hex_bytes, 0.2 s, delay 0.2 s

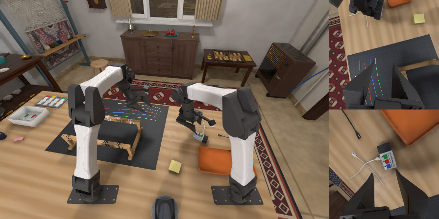R 179 578 441, 22 98 3, -59 15 -80, 58. L -91 493 499, 51 85 -15, -55 18 -82, 48. Camera 1508, 0 71 71, 100 0 0

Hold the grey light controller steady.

7CC7F984882D7F57B53A08527A48577F38407835B4
